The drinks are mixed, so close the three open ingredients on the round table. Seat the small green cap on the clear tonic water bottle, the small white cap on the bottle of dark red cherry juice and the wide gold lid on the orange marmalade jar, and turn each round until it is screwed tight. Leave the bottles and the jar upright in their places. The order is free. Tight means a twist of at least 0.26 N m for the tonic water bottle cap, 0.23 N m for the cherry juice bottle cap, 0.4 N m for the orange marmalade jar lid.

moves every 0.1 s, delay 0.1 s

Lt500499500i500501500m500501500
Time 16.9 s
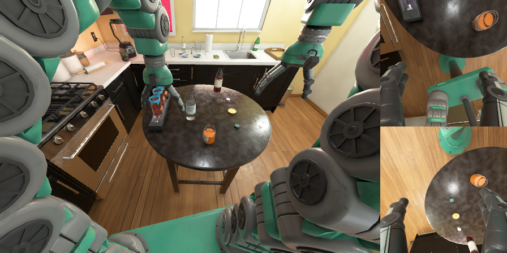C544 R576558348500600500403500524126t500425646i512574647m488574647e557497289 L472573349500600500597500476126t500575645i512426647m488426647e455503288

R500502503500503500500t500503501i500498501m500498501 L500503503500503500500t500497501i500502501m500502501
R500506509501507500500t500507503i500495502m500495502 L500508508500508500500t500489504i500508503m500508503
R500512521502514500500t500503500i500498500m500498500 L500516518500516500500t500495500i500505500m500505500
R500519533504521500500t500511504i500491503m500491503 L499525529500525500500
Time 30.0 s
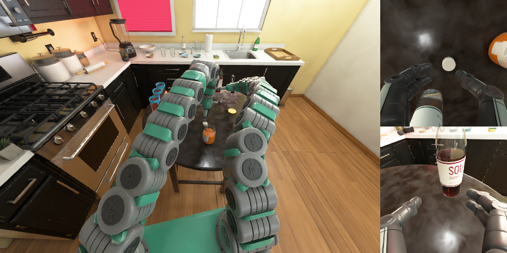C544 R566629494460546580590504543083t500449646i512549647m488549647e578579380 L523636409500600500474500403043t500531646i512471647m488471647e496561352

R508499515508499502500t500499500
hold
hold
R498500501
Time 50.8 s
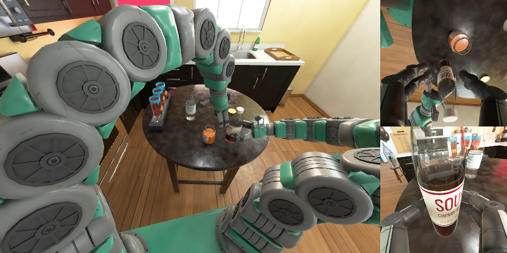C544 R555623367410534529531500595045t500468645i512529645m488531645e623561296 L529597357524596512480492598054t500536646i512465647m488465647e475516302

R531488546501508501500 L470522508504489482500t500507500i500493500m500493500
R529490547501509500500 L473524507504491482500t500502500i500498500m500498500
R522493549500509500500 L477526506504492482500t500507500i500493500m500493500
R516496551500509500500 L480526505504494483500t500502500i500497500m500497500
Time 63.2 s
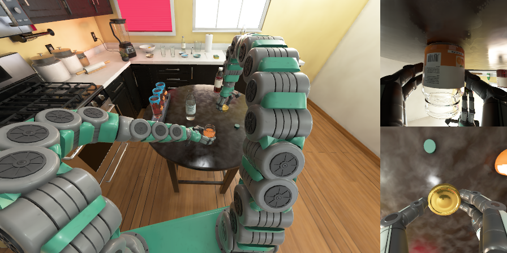C545 R549620413501600502426502432051t500466645i512534647m488534646e547529352 L524639372579547540455500589062t500540645i512460646m488461647e419574324

R455489457499487501500
R455494455498486500500
R455494456498486500500e470487464
R458496460498487500500
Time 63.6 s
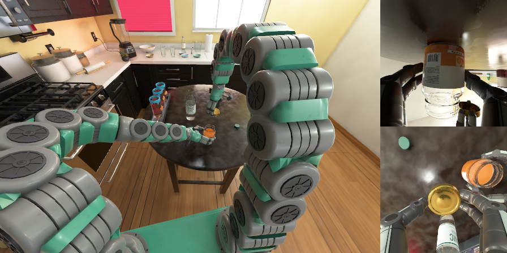C545 R531615395501600501441502420051t500466645i512534647m488534646e536521336 L524639372579547540455500589062t500540645i512460646m488461647e419574324

R464496466499489501500
R474498474499492501500
R483499484499495501500
R491499493
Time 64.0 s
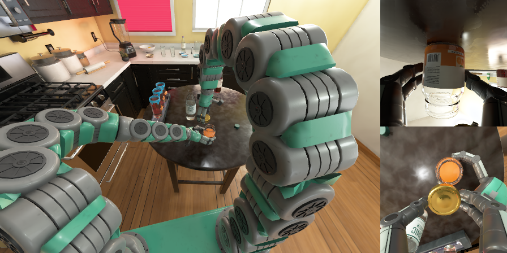C544 R516614380501600501454501411051t500466645i512534647m488534646e527517323 L524639372579547540455500589062t500540645i512460646m488461647e419574324

hold
hold
hold
R504501498
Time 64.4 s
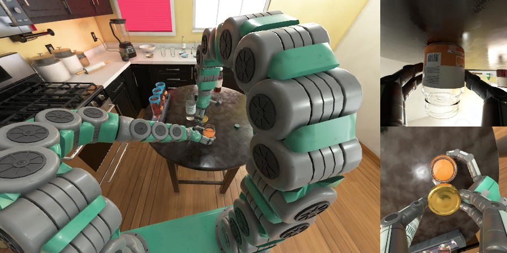C544 R514613378500600500456500410051t500466645i512534647m488534646e526517322 L524639372579547540455500589062t500540645i512460646m488461647e419574324

R508504496
R515507492
R521510489499500500500
R522512488
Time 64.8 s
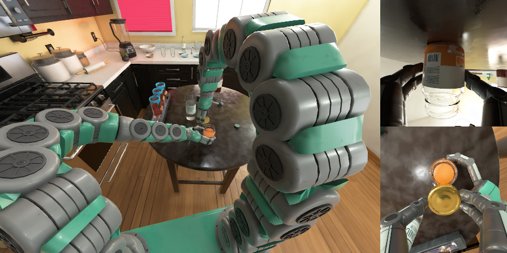C544 R517615377500600501455500410051t500466645i512534647m488534646e528517321 L524639372579547540455500589062t500540645i512460646m488461647e419574324

R519513490
R512510494
R506507497
hold
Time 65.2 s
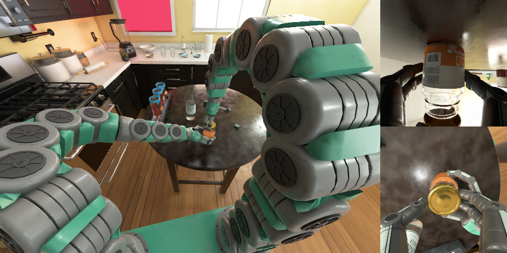C544 R525620373500600500455500410051t500466645i512534647m488534646e534518319 L524639372579547540455500589062t500540645i512460646m488461647e419574324

hold
hold
R500502499
R500504499
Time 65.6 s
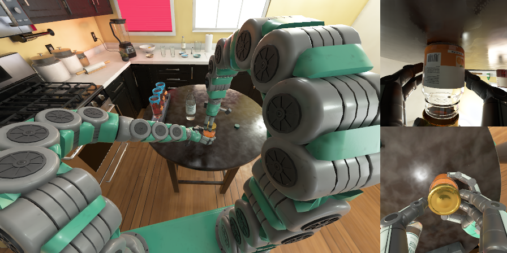C544 R525620373500600500455500410051t500466645i512534647m488534646e534518319 L524639372579547540455500589062t500540645i512460646m488461647e419574324

R499505500
R499505500
R500505500
R500505500
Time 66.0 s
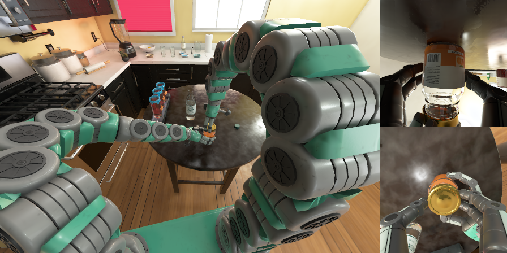C544 R525622373500600500455500410051t500466645i512534647m488534646e534519320 L524639372579547540455500589062t500540645i512460646m488461647e419574324

R500500500 L500500500
Rt500535488i500469490
hold
hold
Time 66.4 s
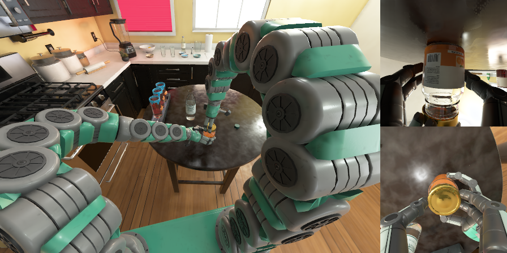C544 R525622372500600500455500410051t500466645i512534647m488534646e534519320 L524639372579547540455500589062t500540645i512460646m488461647e419574324

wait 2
R500501500
R500503500500503500500
R500503500500522500500
R500502500500542500500
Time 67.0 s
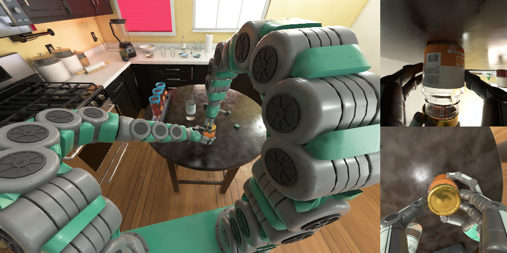C544 R525623372500600500452500412051t500466645i512534646m488534646e534519320 L524639372579547540455500589062t500540645i512460646m488461647e419574324

R500502500499554500500
R500501500499550500500e478505498
R500500500500513500500e492502500
R500500500500471500500e511498502
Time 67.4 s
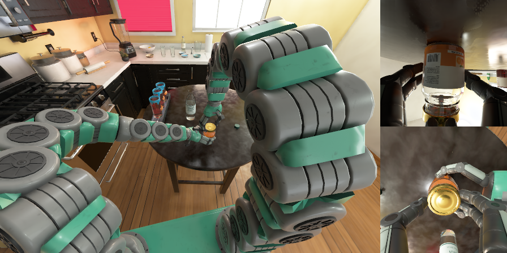C544 R525623373500600500408500461051t500466645i512534646m488534646e526520319 L524639372579547540455500589062t500540645i512460646m488460647e419574324

R500500500500448500500e522497504
R501500500500448500500e522498505
R500500500500466500500
hold
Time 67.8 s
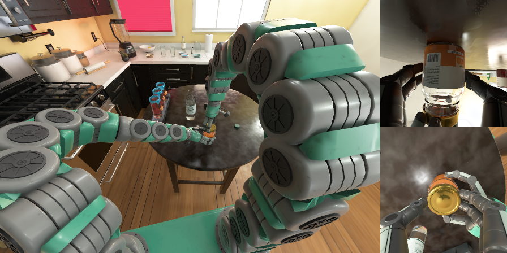C544 R525623372500600500451500413051t500466645i512534646m488534646e532519320 L524639372579547540455500589062t500540645i512460646m488460647e419574324

R500500500
hold
R500500500500500500500
R500502500
R500504500
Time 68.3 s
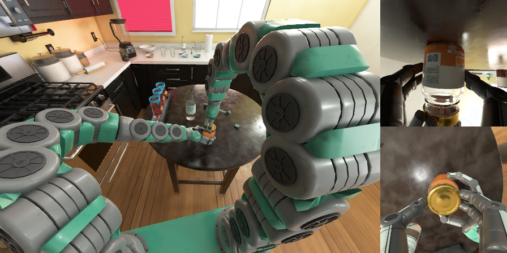C544 R525623373500600500456500410051t500466645i512534646m488534646e534519320 L524639372579547540455500589062t500540645i512460646m488460647e419574324

R500504500
R500504500
hold
R500500500 L500500500
hold
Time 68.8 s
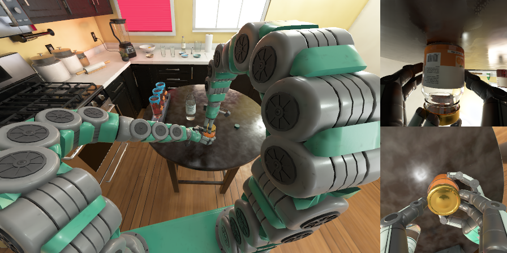C544 R525624373500600499456499410051t500465645i512533646m488533646e534519321 L524639372579547540455500589062t500540645i512460646m488460647e419574324

hold
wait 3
R501500500500504500500
R501501500500517500500
R501501500500529500500
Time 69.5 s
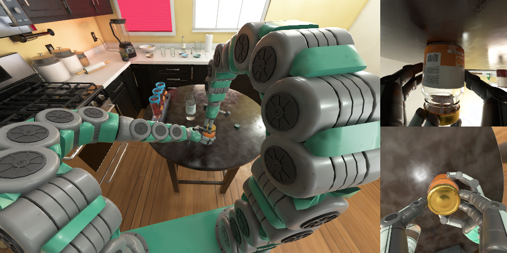C544 R525624373500600499454499411051t500465645i512533646m488533646e534519321 L524639372579547540455500589062t500540645i512460646m488460647e419574324

R500502499500538499500
R500502499500541499500
R500501499500542500500
R500501499500543500500
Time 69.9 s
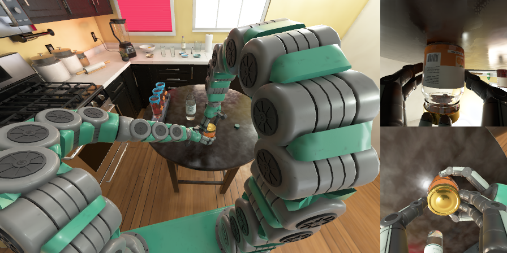C544 R525624373500600499418499443051t500465645i512533646m488533646e529520320 L524639372579547540455500589062t500540645i512460646m488460647e419574324

R500502499500543499500
R500502499500542499500
R500501499500542500500
R500501499500543500500
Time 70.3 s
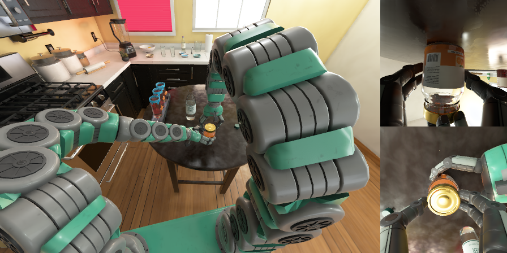C544 R525624373500600500400500499051t500465645i512533646m488533646e522521319 L524639372579547540455500589062t500540645i512460646m488460647e419574324

R500501499500543500500
R499501499500543499500
R499501500500542499500
R500501500499542500500
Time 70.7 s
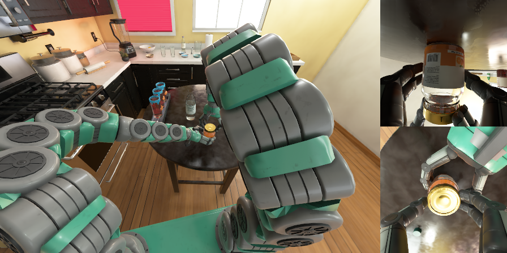C544 R525624372499600500418499557051t500465645i512533646m488533646e516524317 L524639372579547540455500589062t500540645i512460646m488460647e419574324

R500501500499542500500
R499501499499543500500
R499501499500543500500
R499501500500543500500
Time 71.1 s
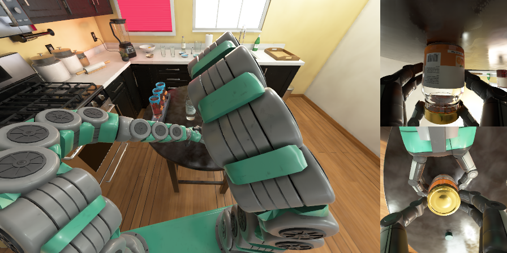C544 R525624373500600500464500593051t500465645i512533646m488533646e511527317 L524639372579547540455500589062t500540645i512460646m488460647e419574324

R500501500499542500500
R500501500499542500500
R499501500499542500500
R499501500499542500500
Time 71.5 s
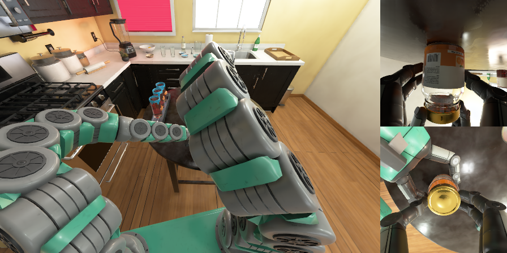C544 R525624373500600501523499597051t500465645i512533646m488533646e506532316 L524639372579547540455500589062t500540645i512460646m488461647e419574324

R500501501500542500500
R499501501500542501500
R499501501500542501500
R500501501499542501500
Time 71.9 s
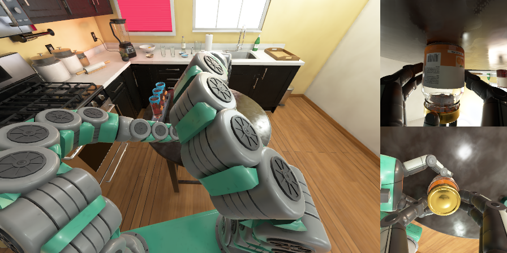C544 R525625373501600501574499567051t500465645i512533646m488533646e502536316 L524639372579547540455500589062t500540645i512460646m488461647e419574324

R500501501499542500500
R500500501500542500500
R500500501500542500500
R500501501500539501500
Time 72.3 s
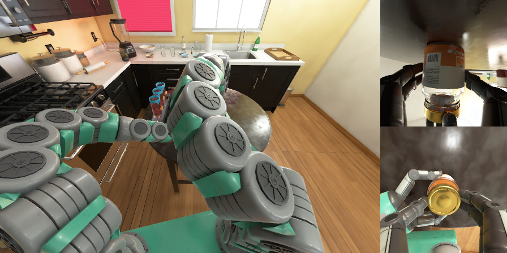C544 R525625373501600500599499513051t500465645i512533646m488533646e500539316 L524639372579547540455500589062t500540645i512460646m488461647e419574324

R500501501500533501500
R500501500500526501500
R501501500500520500500
R501501500500513500500
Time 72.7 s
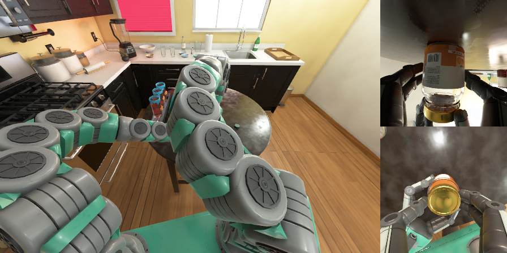C544 R525625373501600500594499467051t500465645i512533646m488533646e499542317 L524639372579547539456500590062t500540645i512460646m488461647e419575324

hold
R500501501
R500500500500500500500 L500500500500500500500
hold
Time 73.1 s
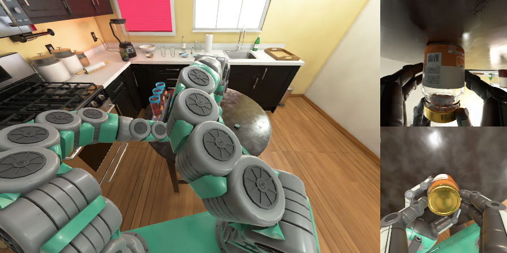C544 R525625373501600499591499458051t500465645i512533646m488533646e498542317 L524639372579547538457500590062t500540645i512460646m488461647e418575324

hold
hold
hold
Rt500535488i500472491m500472492 Lt500464489i500530493m500529492
Rt500517496i500486497m500486497 Lt500482497i500515498m500514498
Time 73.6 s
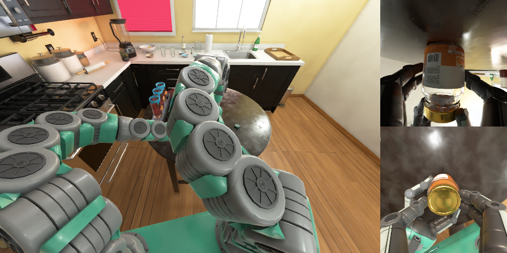C544 R525625373501600499591498458051t500465645i512533646m488533646e498542317 L524639372580547537458500591062t500540645i512460646m488461647e418576324

Rt500499500i500500501m500500501 Lt500501500i500500501m500500501
Ri500501500m500501500 Li500499500m500499500
Rt500499500i500501500m500501500 Lt500501500i500498500m500498500
Rt500499500i500502500m500502500 Lt500501500i500498500m500498500
Rt500498500i500503500m500503500 Lt500502500i500497500m500497500
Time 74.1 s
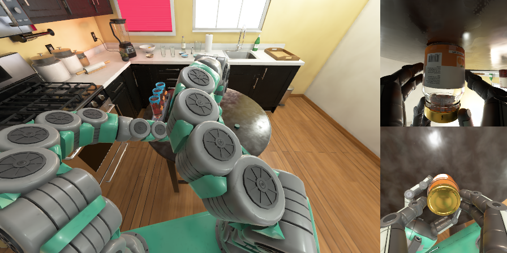C544 R525625373501600499591499458056t500462645i512536646m488535646e498542317 L524639372580547538457500590068t500543645i512458646m488458647e418575324

Rt500493500i500507500m500508500 Lt500507500i500493500m500493500
Rm500506500 Lt500507500i500494500
Rt500496500 Lt500505500i500496500
Lt500501500
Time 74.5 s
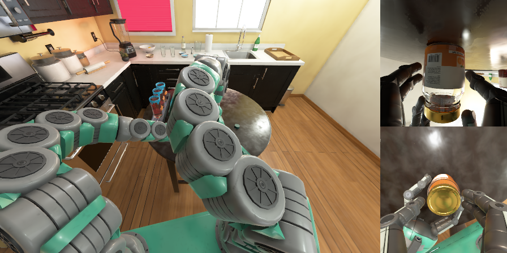C544 R525625373501600499591499458068t500456645i512542646m488542647e498542317 L524639372579547538457500590080t500549645i512452647m488452647e418575324

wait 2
R500499500 L499500500
R500495500m500501500 L496499498t500501500i500499500
R500491500t500499500i500502500m500502500e504490499 L492497496t500502501i500497500m500498500
R502485501500496500500e509481498 L485495493t500502500
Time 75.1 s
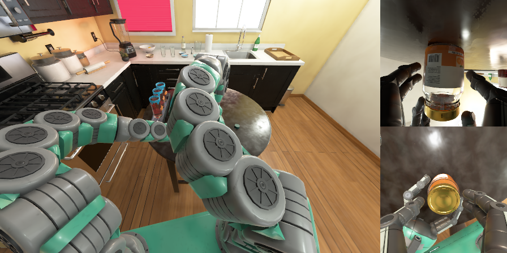C545 R525623373501600499590499457070t500456645i512543646m488542646e499542317 L523639372579547538457500590082t500550645i512451647m488451647e418575324

R504482502500491500500e513477499 L478494491t500502500m500497500
R508485505500482500500e515480502 L472492491500498501500t500502500i500498500m500497500
R512491507500473500500t500501500i500499500m500499500 L468492493499496501500t500502500i500498500
R516499508500463500500 L465492499499492502500t500502500i500498500m500498500
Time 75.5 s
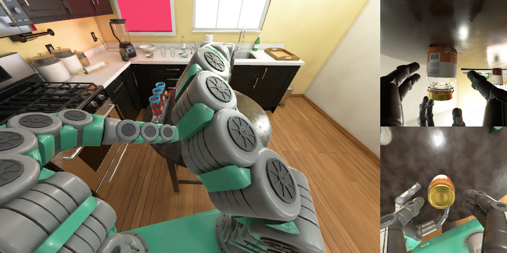C544 R527617374501600499597499475072t500455645i512544646m488544646e503534317 L514636368578548541454499589087t500553645i512449647m488448647e410572318

R518504509500459500500t500502500i500498500m500498500 L464492506499489502500
R514506508500467500500t500505500i500496500m500497500 L473494509499490502500
R509504506500478500500t500501500i500498500m500499500 L483496509499492501500
R507503503500484500500 L489497509500493500500
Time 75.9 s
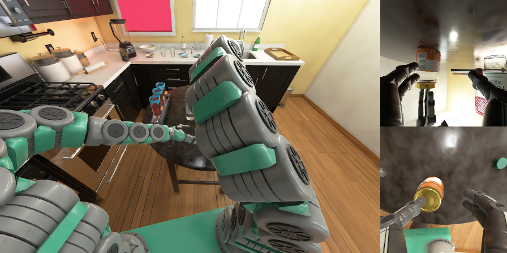C544 R533618378501600499597500523066t500458645i512542646m488542646e512529321 L501633371571550550443499582090t500554645i512447647m488447647e406564310

R506503503500486500500 L490498509500492500500
R506503503500486500500 L490499509500492501500e516481498
R506503503500486500500 L490499510500492501500e528470499
R507502503501486500500t500502500i500498500m500498500 L491498510501492501500t500499500i500501500m500501500e540465499
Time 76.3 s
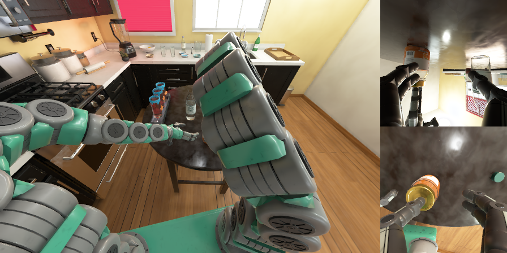C544 R536620379500600499590500543067t500457645i512541646m488542646e515528323 L496632375564550558434499575090t500554645i512447647m488447647e409558309

R507502504501485500500t500506500i500496500m500496500 L494498510501492500500e551465499
R507503504500485500500t500502500i500498500m500498500 L496497512501492499500e556471498
R506503504500485500500t500499500i500501500m500501500 L496497513501492499500e553479497
R507503503500484500500i500501500m500501500 L495497513502491499500e541488497
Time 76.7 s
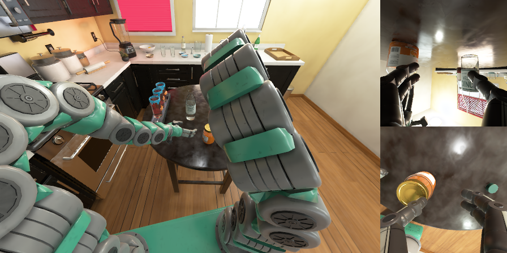C544 R539621380501600499579500561061t500461645i512539646m488539647e519527325 L493631380558550564426498568088t500553645i512448647m488448647e427545309

R507503503500484500500 L495497513502491499500e529495498
R510505504500479500500t500501500i500499500m500499500 L496497518503488499500e530498500
R515509507500467500500 L497496528504484497500e545502503
R519512510500457500500 L500496535506481496500t500499500i500501500e557506505
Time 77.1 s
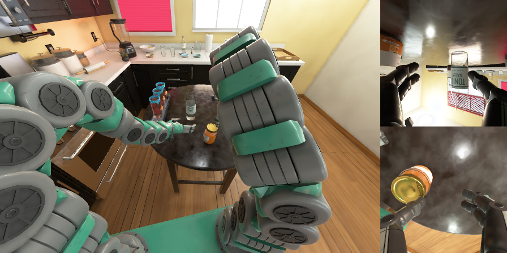C544 R542621382500600499559501581063t500459645i512540646m488540647e523526327 L491630387549546574417498556088t500553645i512448647m488448647e440542309

R521513512501453499500t500508500i500493500m500493500 L504495536508481495500t500494500i500505500m500504500e558511507
R520512512501453499500t500514499i500488499m500488499 L505497531507484496500t500499500i500501500m500501500
R521511510501453500500t500522496i500482497m500482497 L505498523506489497500
R521510511501453500500t500497501i500501500m500501500e527502511 L503498514504493498500
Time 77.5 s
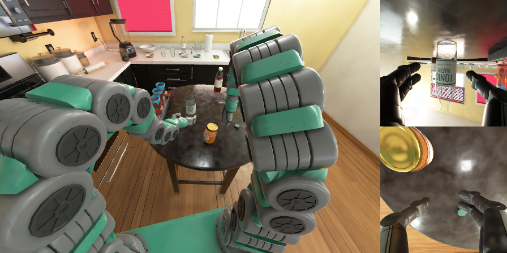C544 R551626387500600499497501600044t500470644i512531646m488531646e535525333 L492628401533537587407500536083t500550645i512450647m488450647e460546312

R521508511501453500500 L501499506
R520508511501453500500t500489503i500508502m500507502
R520509511500453500500t500496501
R521509511500453500500t500501500i500499500m500499500
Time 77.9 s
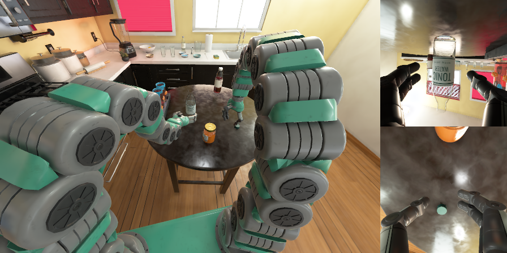C544 R559629391500600500435500576051t500466646i512534646m488533647e547526338 L493628403530534589405500532085t500552645i512449647m488449647e466547313

R521509511501453500500
R521508511501453500500i500499500
R521508511501453500500t500506499i500496500m500496500
R519508511501455500500t500502500i500499500m500498500
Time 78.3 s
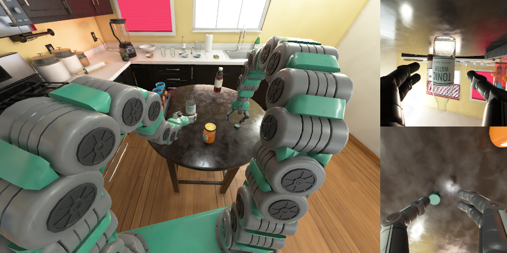C544 R568633396500600499402500519049t500467646i512533646m488532647e560529343 L493628403530534589405500532085t500552645i512449647m488449647e466547313

R517509509500460499500t500505499i500497499m500496499
R514507507500468499500t500509498i500493499m500493499
R510504505500478500500t500499500i500499500m500499500
R505502503501487500500t500497501
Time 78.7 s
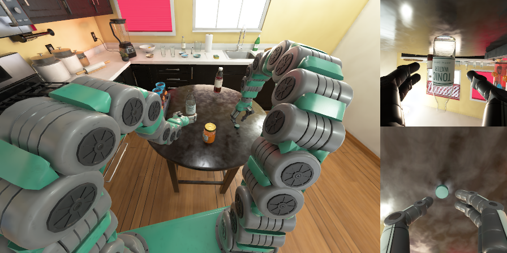C545 R575636399500600499406500467036t500474644i512528646m488527646e569533346 L493628403530534589405500532085t500552645i512449647m488449647e466547313

Rm500503501
hold
R501499500
hold
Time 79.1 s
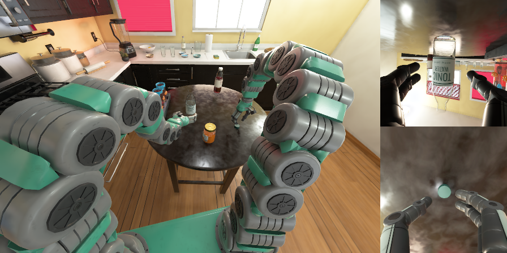C544 R575636400500600500408500460042t500470645i512529646m488529647e570534346 L493628403530534589405500532085t500552645i512449647m488449647e466547313

hold
R499503500 L502500504
R499508500 L503500510500499500500t500501500
R499514500 L505502518t500497500i500503500m500502500
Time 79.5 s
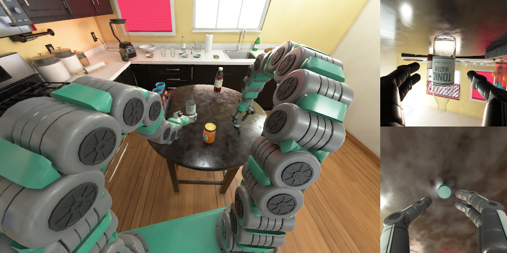C544 R575637400500600500408500460042t500470645i512529646m488529647e570534346 L493627405530534589405500532085t500552645i512449647m488449647e466548313

R500518500 L507505523t500499500i500502500m500501500
R500519501 L508508527t500495500i500504500m500503500
R500518500 L509507530t500489500i500509500m500509500
R500513499 L509507529t500499500i500501500m500501500
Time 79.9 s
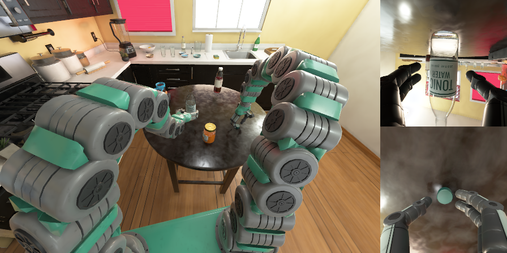C544 R575644400500600500408500460042t500470645i512529646m488529647e571537348 L496629415529534589405500531080t500549645i512452647m488451647e469551319

R500509499 L508508525t500494500i500506500m500505500
L506504519t500504500i500497500m500498500e501508515
L503503512
L501503505
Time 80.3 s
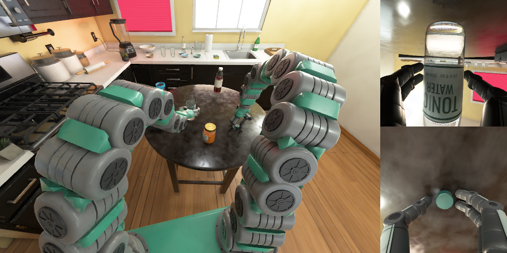C544 R575647400500600500408500460042t500470645i512529646m488529647e571539350 L499632424529534589405500531073t500545646i512456647m488455647e471555327

hold
Rt500503500i500498500m500497500 Lt500497500i500503500m500502500
Rt500505500i500496500m500495500 Lt500495500i500505500m500504500
hold
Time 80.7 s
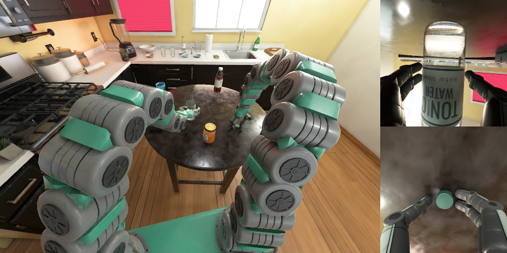C544 R575647400500600500408500460040t500471645i512528646m488529647e571539350 L499632425529534589405500531075t500546646i512455647m488454647e471556329

Rt500505500i500496500m500495500 Lt500495500i500505500m500504500
Rt500505500i500496500m500495500 Lt500496500i500505500m500504500
Rt500505500m500495500 Lt500495500i500505500m500505500
Rt500505500i500496500m500495500 Lt500495500i500505500m500505500
